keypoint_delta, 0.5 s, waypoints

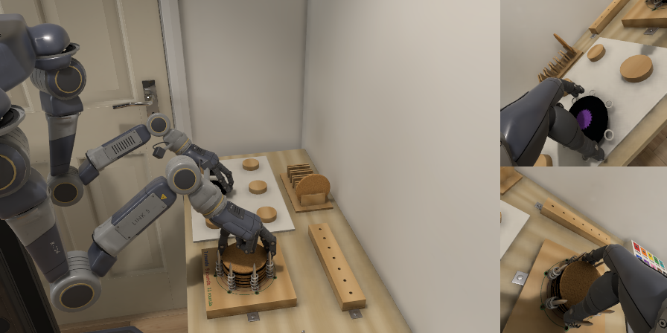R -28 626 698, 0 100 0, 100 0 -7, 94, tips 15 -8 124, 24 100 126, 6 103 125, -10 42 59, -21 40 53. L -136 667 1020, 11 99 -2, -98 11 15, 96, tips 15 12 123, 24 -105 124, 7 -107 126, -10 -41 66, -22 -39 60. Base. Camera 704, -1 50 86, 100 3 0

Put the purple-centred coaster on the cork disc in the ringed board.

R504501499495499500504500500t500496499i500504499m500504500r500499503l500500502 L519505497478489504471514505t500491502i500504501m500504500r500500500l500500500 B500500500
